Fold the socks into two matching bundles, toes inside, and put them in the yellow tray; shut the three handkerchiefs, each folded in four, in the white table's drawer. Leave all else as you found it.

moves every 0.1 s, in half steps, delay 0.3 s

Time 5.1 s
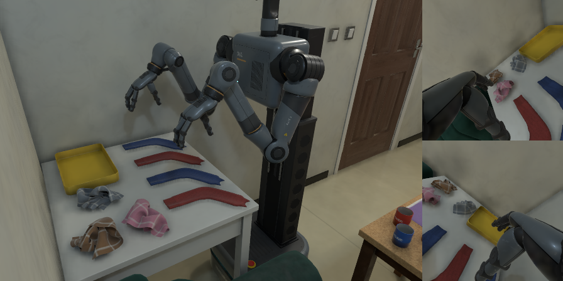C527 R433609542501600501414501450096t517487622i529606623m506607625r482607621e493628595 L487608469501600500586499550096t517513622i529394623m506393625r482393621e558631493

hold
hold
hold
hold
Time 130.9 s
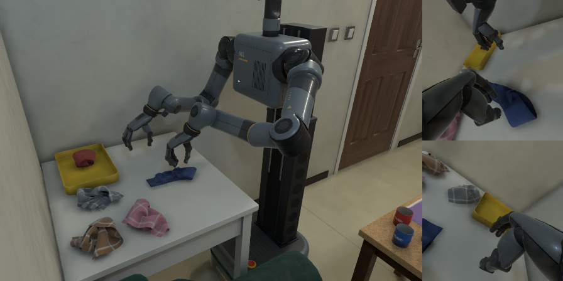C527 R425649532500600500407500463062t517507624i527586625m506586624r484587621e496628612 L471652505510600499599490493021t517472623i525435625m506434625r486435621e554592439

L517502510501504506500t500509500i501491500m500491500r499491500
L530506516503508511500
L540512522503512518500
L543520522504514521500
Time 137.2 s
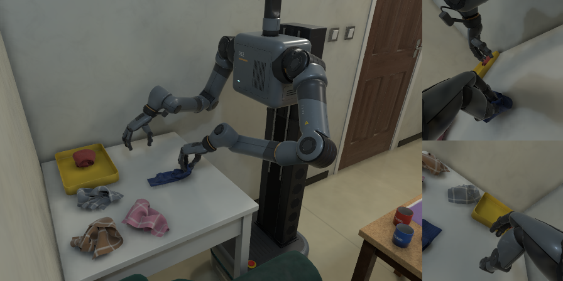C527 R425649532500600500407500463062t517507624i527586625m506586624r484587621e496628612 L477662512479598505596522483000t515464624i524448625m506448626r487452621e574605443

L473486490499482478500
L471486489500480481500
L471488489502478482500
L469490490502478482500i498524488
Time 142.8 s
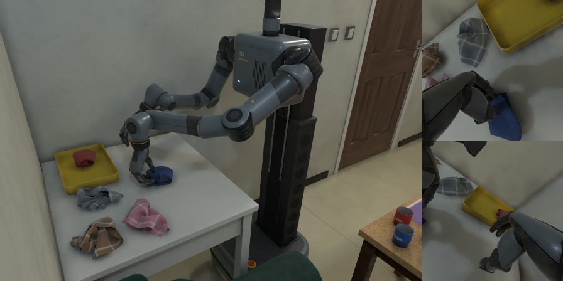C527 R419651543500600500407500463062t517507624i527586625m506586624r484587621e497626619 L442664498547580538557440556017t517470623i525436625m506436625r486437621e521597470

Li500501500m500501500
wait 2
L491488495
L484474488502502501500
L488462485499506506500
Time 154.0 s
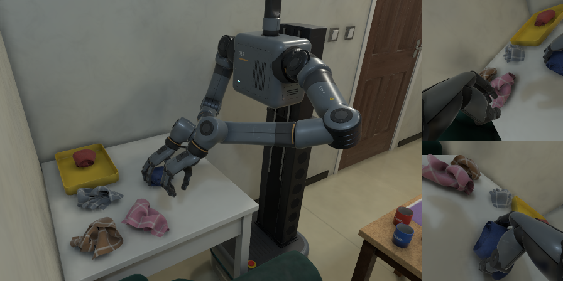C527 R450671501500600500407500463072t517506624i528593625m506595624r483594621e499631596 L475643448500600500596500527019t517471623i525435625m506435624r486435621e585582432

Ri499488500m500488500r501488500
Rt500502500i499493500m500488500r501489500
R499502502499500502500t500502500i499495500m500495500r500495500
Ri500497500m500496500r500496500 L500500500
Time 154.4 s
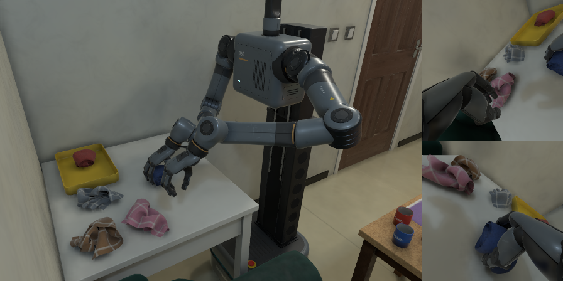C527 R450670501500600500407500463043t517519624i526577625m506579624r485579621e499630596 L475643448500600500596500527019t517471623i525435625m506435624r486435621e585582432

Rt500504500
Rt500501500m500499500r500496500
Rt501517497i499491498m500495499r501494500
Rt502529492i499483496m500491498r501494500
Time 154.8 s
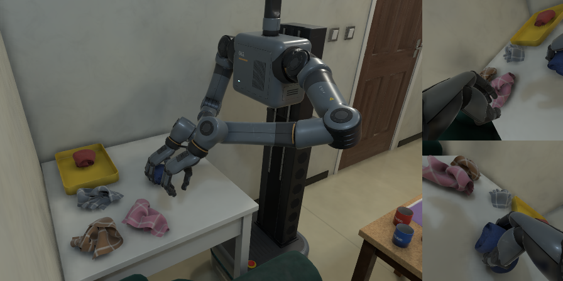C527 R450670501500600500407500463037t517519624i526572625m506572625r485572621e499631596 L475643448500600500596500527019t517471623i525435625m506435624r486435621e585582432

Rt502529491
R498500499t501514496i499491498m500493499r500495500
Rt501505499i500495499m500496500r500495500
R500500500t501501501i500496500m500497500
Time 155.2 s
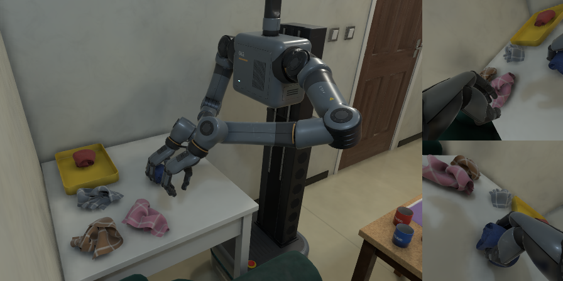C527 R450671501500600500407500463012t517536621i525562623m506566623r486566621e499631597 L475643448500600500596500527019t517471623i525435625m506435624r486435621e585582432

Rt500500501i500497500r500496500
Rt500499501m500498500r500497500
Rt500499500i500498500r500497500
hold
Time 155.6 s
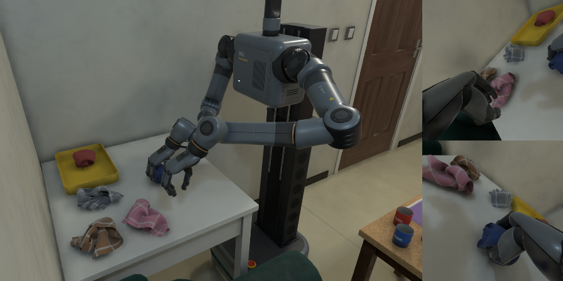C527 R450670501500600500407499463014t517533622i525563624m506564624r486561621e499631596 L475643448500600500596500527019t517471623i525435625m506435624r486435621e585582432

Rt500499500r500498499
Ri500499500
R500498500t500499501
R500492500
R500484500
R500474500m500499500r500499500
R500466500
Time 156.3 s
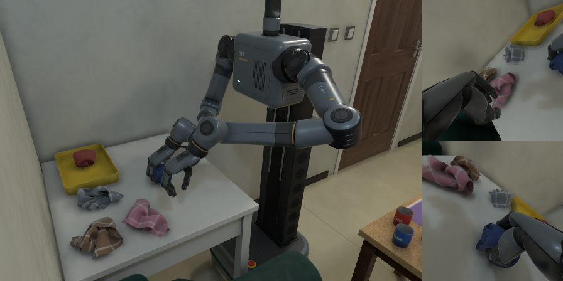C527 R450670501500600500407500463017t517529623i525563625m506563624r486558621e499631597 L475643448500600500596500527019t517471623i525435625m506435624r486435621e585582432

R500462500
R498462499
R491464499
R486466501
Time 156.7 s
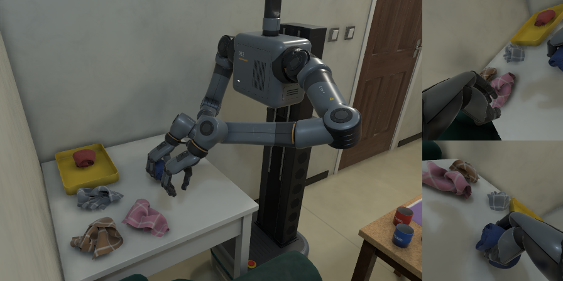C527 R450665501500600500407499463018t517528624i525562625m506563624r487557621e499630596 L475643448500600500596500527019t517471623i525435625m506435624r486435621e585582432

R483468501
R481470500
R484478499
R488486500
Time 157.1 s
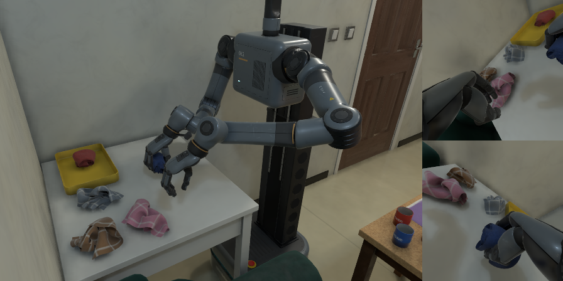C527 R448656501500600500407499463018t517528624i525562625m506563624r487557621e497630594 L475643448500600500596500527019t517471623i525435625m506435624r486435621e585582432

R494492499
R498496499
hold
hold
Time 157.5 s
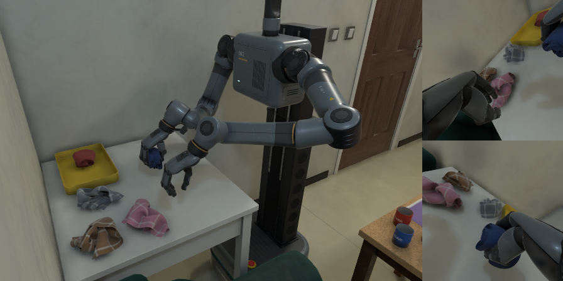C527 R445652501500600500407500463018t517528624i525562625m506563624r487557621e495629593 L475643448500600500596500527019t517471623i525435625m506435624r486435621e585582432

R483498504
R465496507500498500500
R445494509499496502500i500499500
R430492511498494503500e463484507
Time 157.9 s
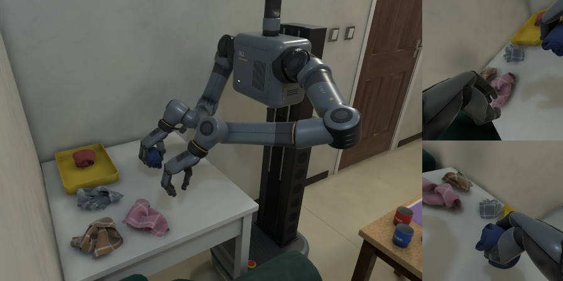C527 R443652501500600500407500463018t517528624i525562625m506563624r487557621e494629593 L475643448500600500596500527019t517471623i525435625m506435624r486435621e585582432

R423492511498492503500r500499500
R422494508499492502500m500499500
R423496507499494502500
R423498507498494503500
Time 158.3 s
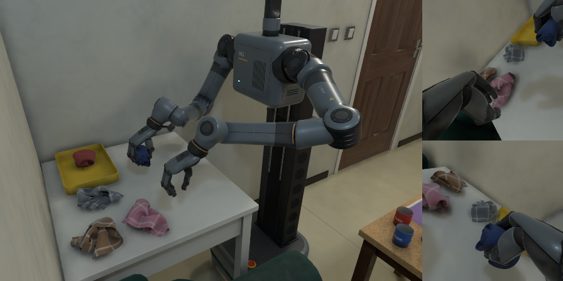C527 R431651503498600499409498459018t517528624i525562625m506563624r487557621e489627593 L475643448500600500596500527019t517471623i525435625m506435624r486435621e585582432

R423498507498494503500
R423500507500496504500i500498500
R424502505499496502500
R424504505499496502500
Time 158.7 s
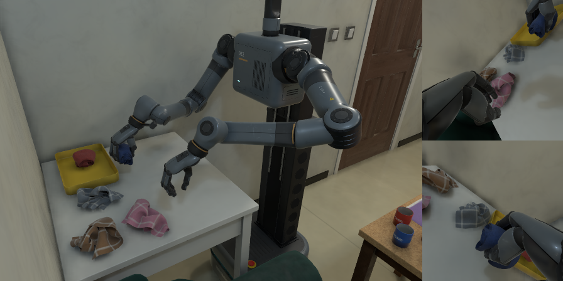C527 R414650504497600498411497455018t517528624i525562625m506563625r487556621e482622593 L475643448500600500596500527019t517471623i525435625m506435624r486435621e585582432

R422504504t500502500m500499500r500499500
R425508501499496502500
R431520498498496503500
R439534496498498503500t500503500m500498500r500499500
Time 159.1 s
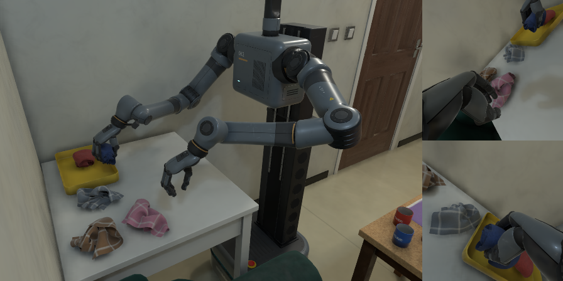C527 R395651506496600498412496452018t517528624i525561625m506562625r487556621e473615589 L475643448500600500596500527019t517471623i525435625m506435624r486435621e585582432

R459554494499498502500t500503499
R477566495i500498499r500499500
R490562496t500503499r500499500
R498544499
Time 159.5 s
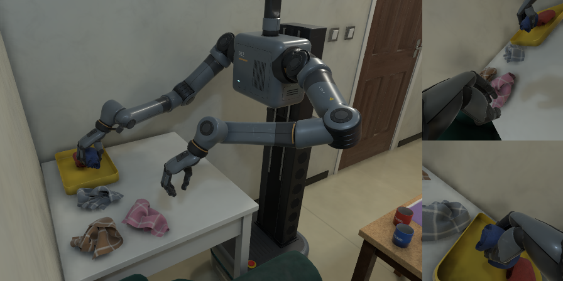C527 R381658505495600497414495450016t517528624i525561625m506562625r487555621e468609582 L475643448500600500596500527019t517471623i525435625m506435624r486435621e585582432

R503524499i500498500r500499500
hold
R500502500
hold
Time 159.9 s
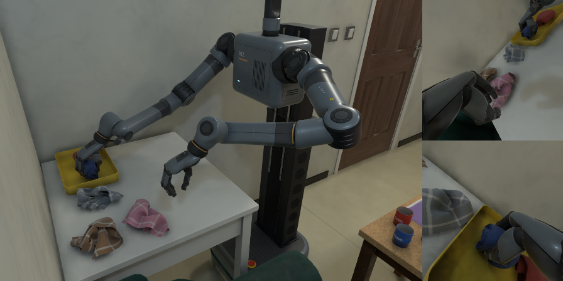C527 R380668505495600497414494450016t517529624i525561624m506561625r487555621e469609579 L475643448500600500596500527019t517471623i525435625m506435624r486435621e585582432

hold
Ri500499500
Rt499493502i501510502m500510502r499512503
Rt499474502i503527503m500527503r497530504
R500500500501500498500t500462499i504537500m500540500r496542501
Rt501467497i503534497m500531499r497534499
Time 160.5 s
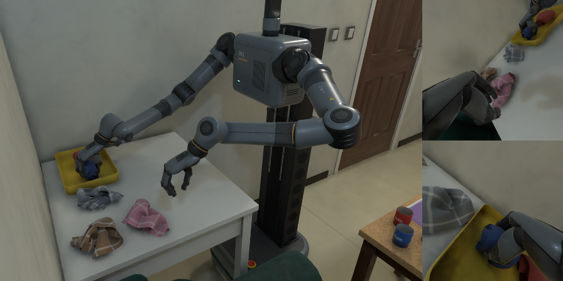C527 R380668504495600497414494450018t517528624i525562626m506563625r487556622e469609578 L475643448500600500596500527019t517471623i525435625m506435624r486435621e585582432

Rm500519497
Rm500509498r499512497
hold
hold
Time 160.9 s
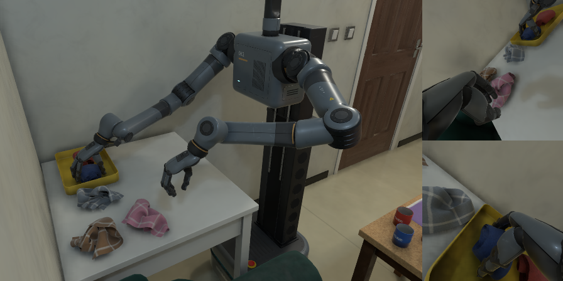C527 R380669504496600497414495450095t517490623i529602625m506601626r483598623e469609578 L475643448500600500596500527019t517471623i525435625m506435624r486435621e585582432

hold
R500500500501500498500
hold
hold
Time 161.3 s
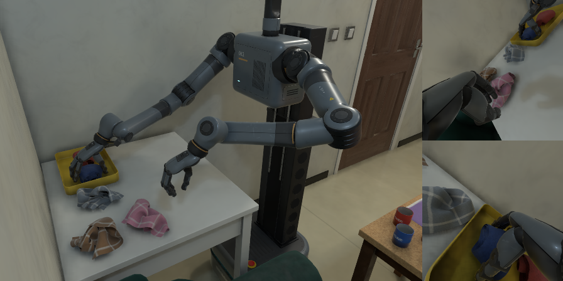C527 R380669504496600497414495450096t517489622i529604624m506606625r482605621e469609578 L475643448500600500596500527019t517471623i525435625m506435624r486435621e585582432

hold
hold
R500500500
hold
R500500500501500498500
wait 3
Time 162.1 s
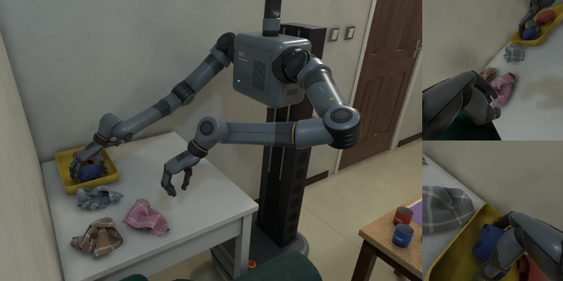C527 R380669504497600498414496450096t517488622i529604624m506606625r482605621e468608577 L475643448500600500596500527019t517471623i525435625m506435624r486435621e585582432

hold
hold
hold
R500500500501500498500
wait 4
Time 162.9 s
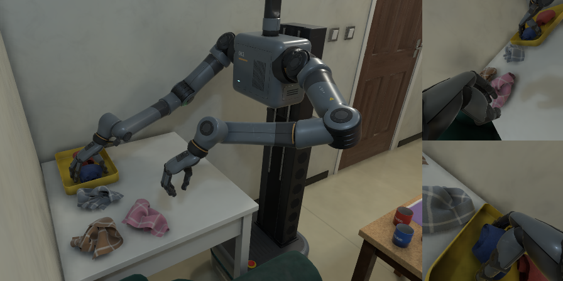C527 R380669504498600499414497450096t517488622i529604624m506606625r482605621e468608577 L475643448500600500596500527019t517471623i525435625m506435624r486435621e585582432

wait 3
R500488500
R500472500
R499452502
R501440503e487492520
R505438503e486494519
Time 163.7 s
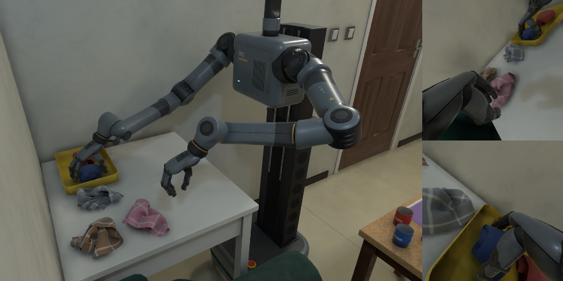C527 R380666504498600499414498450096t517488622i529604624m506606625r482605621e468608578 L475643448500600500596500527019t517471623i525435625m506435624r486435621e585582432

R510442506
R526452516
R541466525
R549478530
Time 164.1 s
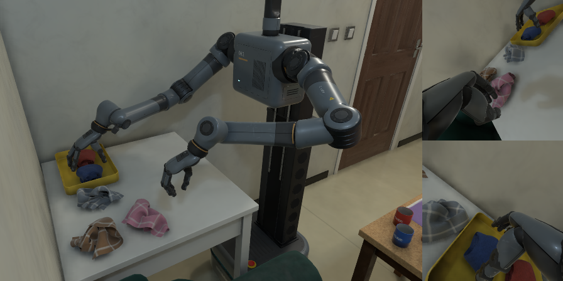C527 R381655505498600499414497450096t517488622i529604624m506606625r482605621e466607581 L475643448500600500596500527019t517471623i525435625m506435624r486435621e585582432

R551486531501500498500
R543494526
R529498518
R515500509
